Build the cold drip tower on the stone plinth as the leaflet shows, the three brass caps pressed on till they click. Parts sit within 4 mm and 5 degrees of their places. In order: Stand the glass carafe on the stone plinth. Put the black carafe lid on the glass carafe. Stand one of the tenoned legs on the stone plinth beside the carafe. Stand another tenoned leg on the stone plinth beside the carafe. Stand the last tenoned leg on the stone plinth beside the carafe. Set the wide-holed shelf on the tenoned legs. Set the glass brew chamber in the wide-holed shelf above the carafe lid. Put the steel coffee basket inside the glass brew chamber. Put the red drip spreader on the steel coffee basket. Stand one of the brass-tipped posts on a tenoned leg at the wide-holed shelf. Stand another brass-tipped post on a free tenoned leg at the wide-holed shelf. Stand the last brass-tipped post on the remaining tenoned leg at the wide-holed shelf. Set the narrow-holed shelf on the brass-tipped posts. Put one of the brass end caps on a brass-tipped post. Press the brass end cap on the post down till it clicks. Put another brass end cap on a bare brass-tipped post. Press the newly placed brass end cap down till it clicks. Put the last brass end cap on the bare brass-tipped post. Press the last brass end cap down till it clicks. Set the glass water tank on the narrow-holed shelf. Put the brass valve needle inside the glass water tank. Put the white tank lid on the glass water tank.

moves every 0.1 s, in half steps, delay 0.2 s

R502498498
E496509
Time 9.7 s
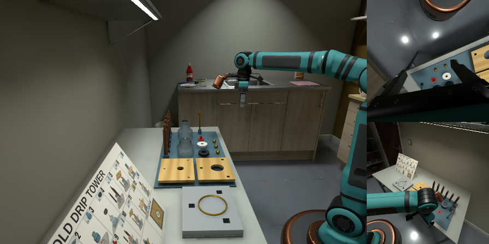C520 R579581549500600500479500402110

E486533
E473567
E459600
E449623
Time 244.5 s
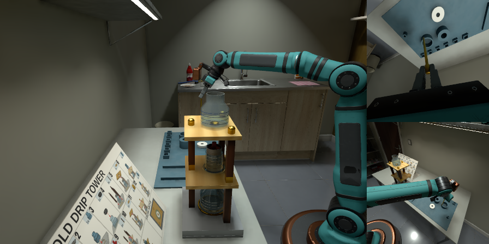C520 R523571559452587513474500403012

R501426371501500502500
R501428371
R503428371
R502428371
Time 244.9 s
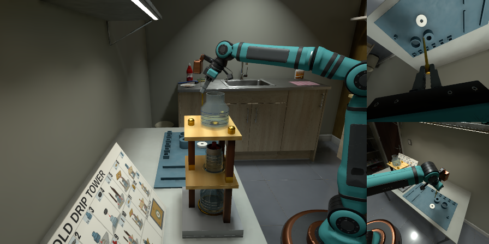C520 R523559537452586513474500403012

R502428371
R502428371499498502500
R503428373
R501428373
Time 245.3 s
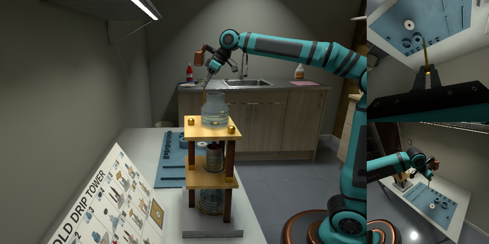C520 R523548516451586513474500403012

R501428373501500502500
R501428371
R503428371
R503430373499500502500
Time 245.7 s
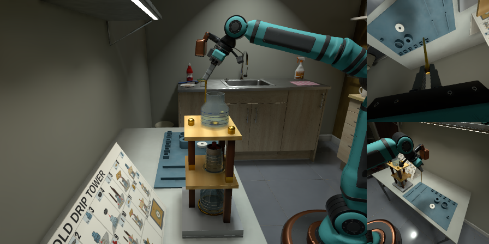C520 R523536495450586513474500403012

R503430373
R503430373
R501428373
R501430373
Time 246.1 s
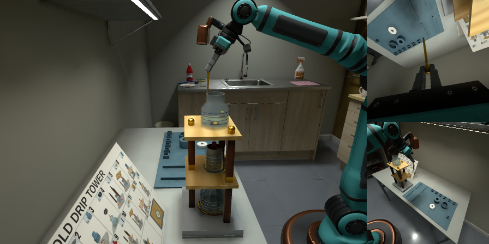C520 R523524474450585514474500403012

R501430373501500502500
R503428373
R503428375
R503430375
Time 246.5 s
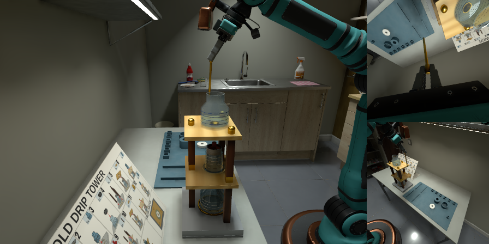C520 R523513452449585514474500403012

R503430375
R503434375
R503446381
R502468394
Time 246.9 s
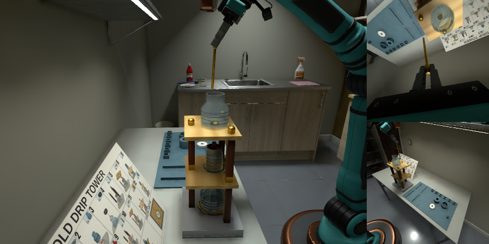C520 R523501431449585514474500403012

R503500418
R503532449
R503558474499498502500
R504572491
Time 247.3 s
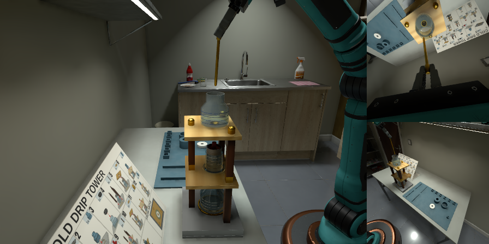C520 R523497414449585514474500403012

R504578499
R504580501500500500500
R502572501
R504560501
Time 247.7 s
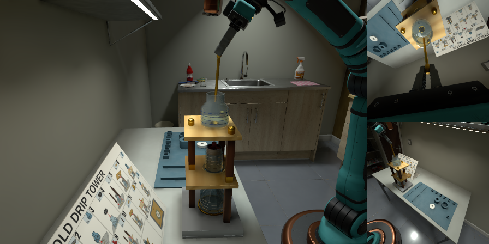C520 R523509412448584513475500403012

R505540503
R505520503
hold
hold
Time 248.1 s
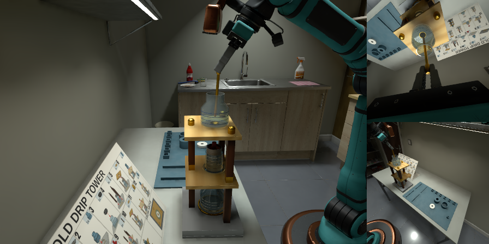C520 R523519412448584514474500403012

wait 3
R503496503
R503496505
hold
R505498505
hold
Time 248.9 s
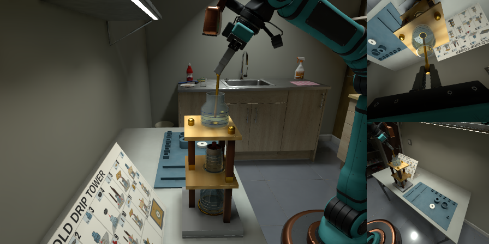C520 R523520412448585514474500403012

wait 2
R502496501
R501500502
R499504502
R499508502
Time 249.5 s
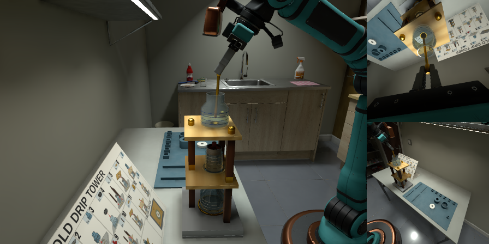C520 R523520412448585514474500403012

R501508502
R504510501
R504510501
R504510501
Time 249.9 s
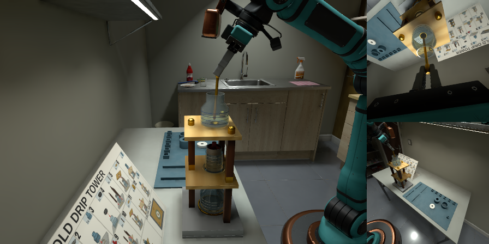C520 R523522412448584514474500403012

R503510503
R503510503
R503510503
R502510501
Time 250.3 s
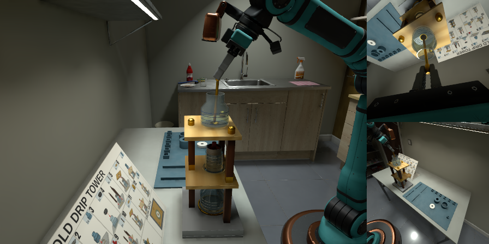C520 R523524412448585514474500403012

R502512501
R502512501
R504510501
R504510501
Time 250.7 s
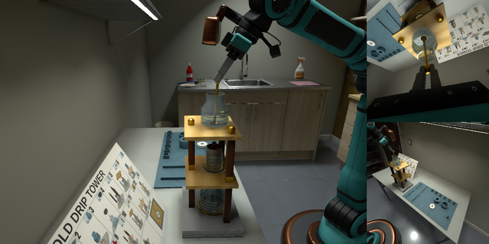C520 R523526412448584514474500403012

R502510501
R502510501
R502510501
hold
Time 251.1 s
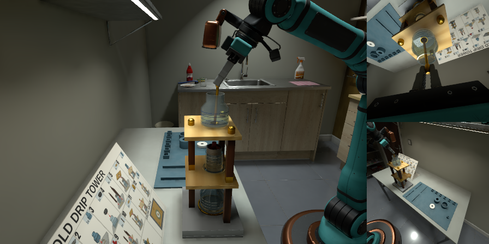C520 R523528412448584514474500403012

hold
hold
hold
R502498501500500500518
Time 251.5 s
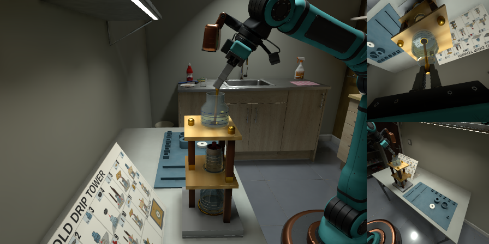C520 R523530412448584514474500403012

hold
hold
hold
R503488503
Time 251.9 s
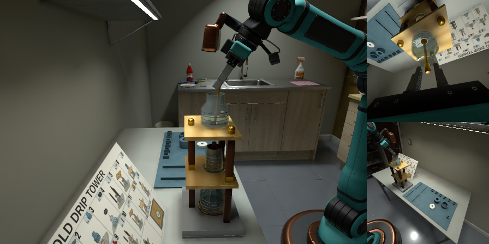C520 R523530412448585514474500403030

R503466503
R504444507
R503430518
R502442539
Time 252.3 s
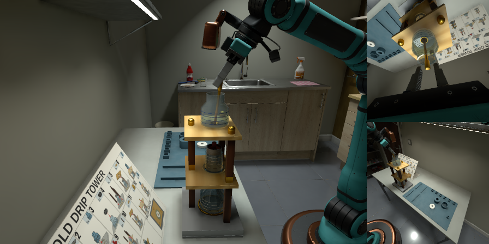C520 R523527412448585514474500403030

R503474567
R504512594
R504546611
R504570615
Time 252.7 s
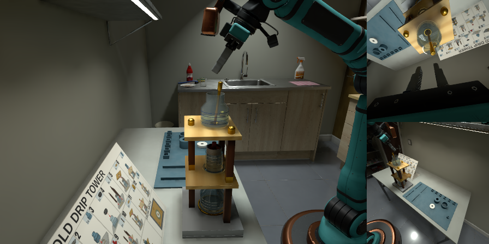C520 R523520419449585514475500403030

R503586615499500498500
R505590612
R504592611
R504592611500500500540
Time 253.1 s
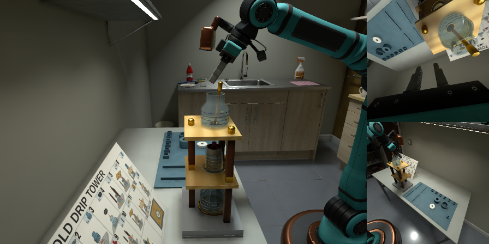C520 R523532438449585513475500403030

R504592611500500500540
R504592611500502500540
R504592611502502499525
R502592611501500498500
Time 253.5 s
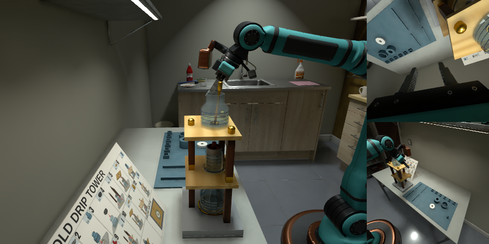C520 R523548457449585512475499403064

R503592611
R504592611
R504592609
R503590609500502500500
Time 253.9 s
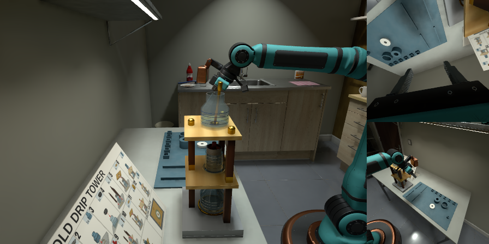C520 R523564475450586513475500403078

R503592609499502498500
R504592611
R502592611
R504592611
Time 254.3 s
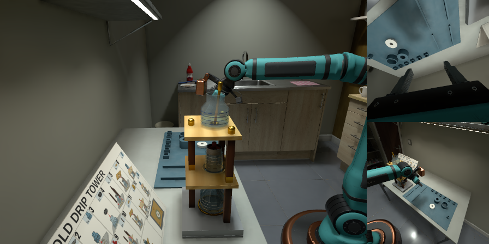C520 R523579494451586512474499403078

R502590609
R502592609
R502592609501500498500
R504594609
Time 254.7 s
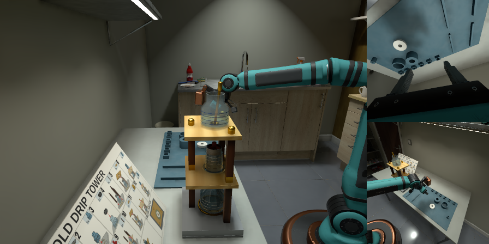C520 R523595512451586512474499403078

R503596607
R503596597
R504596578
R503586557
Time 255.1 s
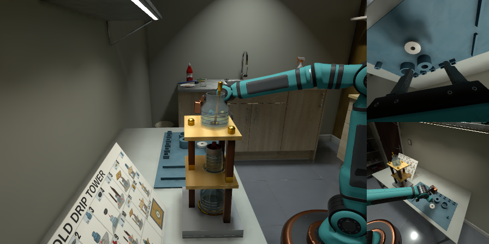C520 R523611530452587512475500403078

R503570534
R503548518
R502524506
R502510499
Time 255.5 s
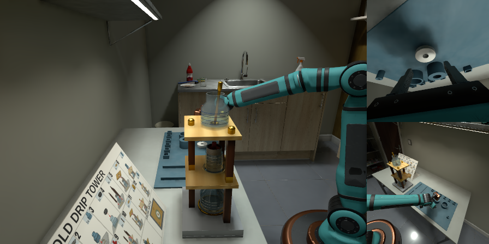C520 R523626540452587512475500403078

hold
hold
hold
hold
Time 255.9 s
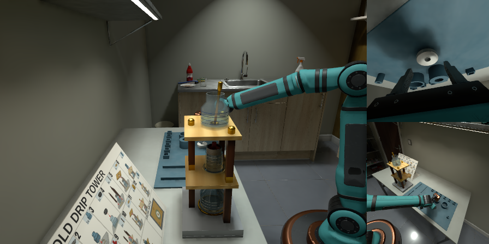C520 R523628541452587513474500403078

hold
R501496496
R498496494
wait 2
R501498498
hold
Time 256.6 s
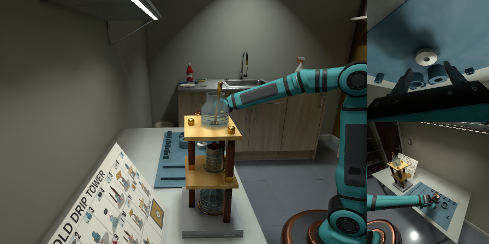C520 R523628540452587513474500403078

hold
R501516498
R501536498
R501546498
R502540499500500500500
R502524499
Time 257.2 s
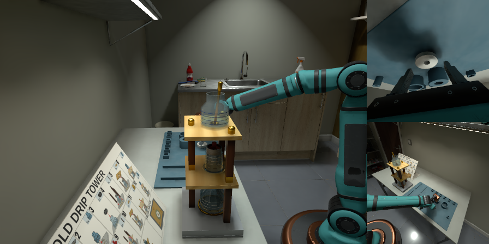C520 R523632540452587513474500403078

hold
R501502498
hold
R501498498500500500474
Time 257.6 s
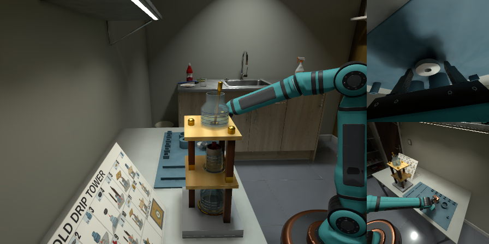C520 R523636540452587513474500403078

hold
hold
hold
hold
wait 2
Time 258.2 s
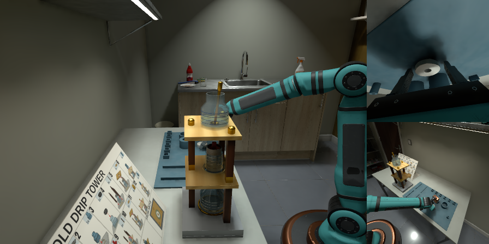C520 R523637540452587512474500403076

hold
R501484496
R502460493500500500496
R503430479
R501402458
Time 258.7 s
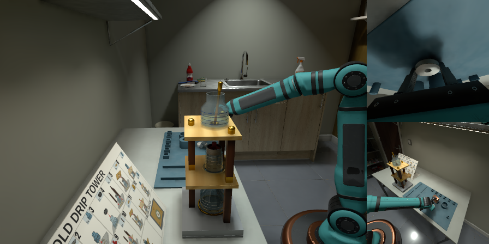C520 R523636540452587512474500403055

R501388434
R502384415
R503390402
R504394398
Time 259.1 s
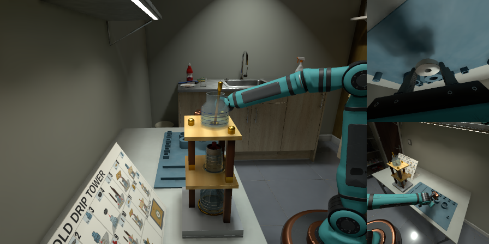C520 R523623534452587513474500403055

R503398394
R503398394
R502398392
R502398394
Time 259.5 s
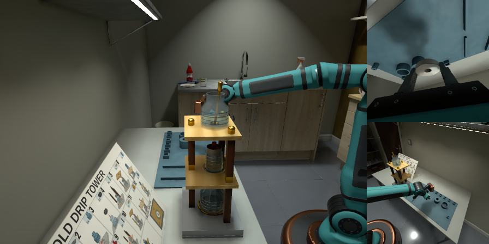C520 R523605518452587513474500403055

R502398392
R502398392
R502400392
R502400394
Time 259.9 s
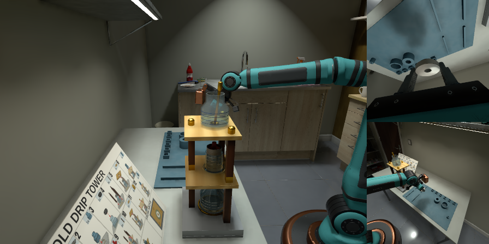C520 R523588500452587513474500403055

R503400394
R503398394
R503398394
R503398394
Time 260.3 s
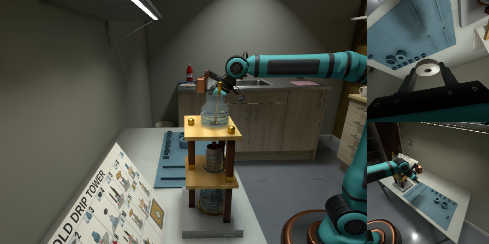C520 R523572482452587513474500403055

R503400394
R503400394
R503400394
R503398394
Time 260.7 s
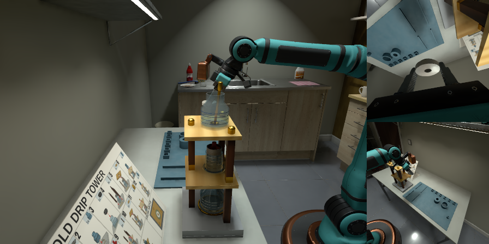C520 R524555464452587513474500403055

R503398394
R503398394
R503400394
R503402394
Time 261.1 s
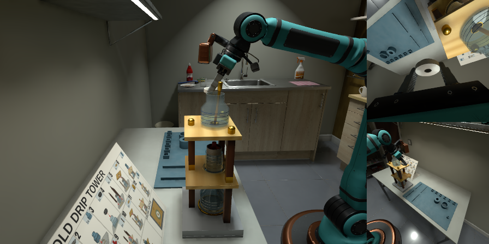C520 R524538447452587513474500403055

R505408393
R505418393
R503442402
R502478417
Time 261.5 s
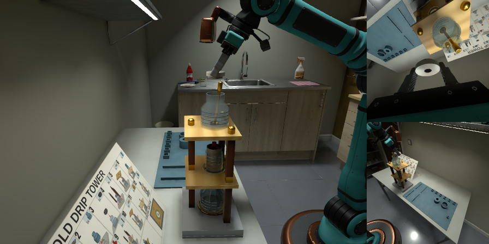C520 R524522429452587513474500403055

R503508441
R503528466
R505528486
R503518497
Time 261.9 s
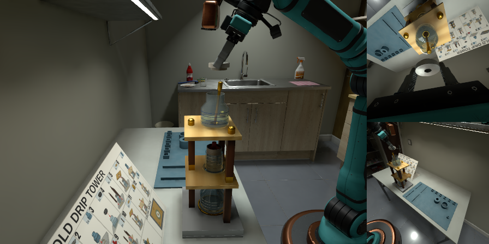C520 R524517414452587513474500403055

hold
hold
hold
hold
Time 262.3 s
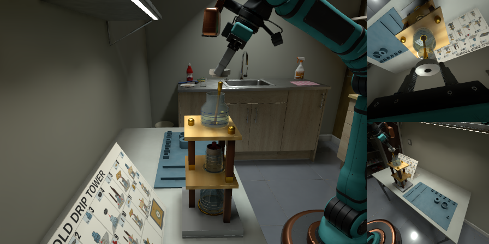C520 R524520412452587513474500403055

hold
hold
R505498505
hold
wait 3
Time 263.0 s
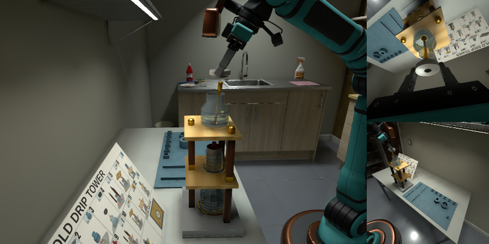C520 R524521412452587512474500403055

R502498501
R502502501
R502508501
R502510501
R502512501
R502512501
R502512501
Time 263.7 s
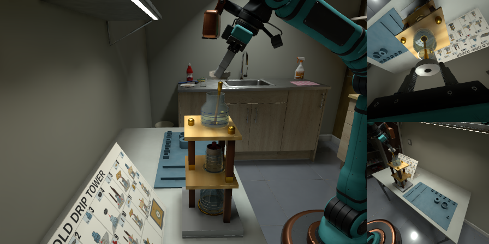C520 R524522412452587513474500403055

R503510503
R503510503
R501512504
R499510502
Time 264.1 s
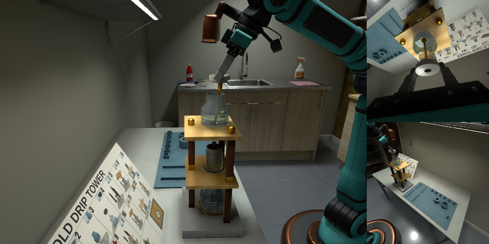C520 R524524412452587513474500403055

R497510503
R495508503
R495510503
R495510503
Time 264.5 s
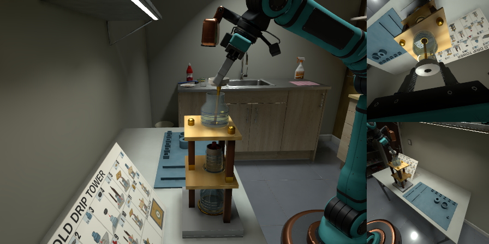C520 R523527412452587513474500403055

R497510505
R497510505
R499508504
R501510502
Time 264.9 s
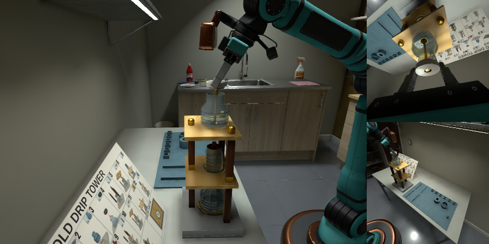C520 R522529412452587513474500403055

R501510502
R502512501
R502512501
R502512501
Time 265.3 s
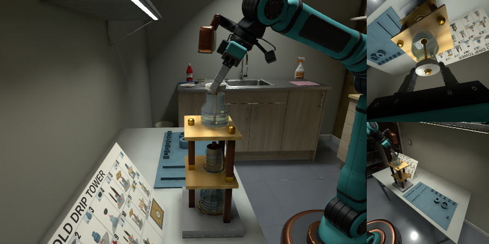C520 R521531413452587513474500403055

R502510501
R502508501
hold
hold
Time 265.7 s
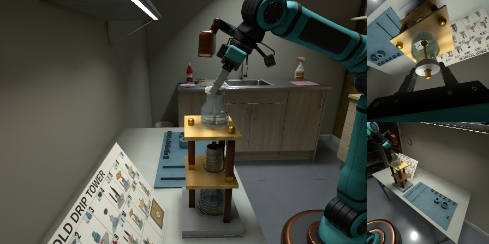C520 R521533413452587513474500403055

hold
R503498503500500500518
hold
hold
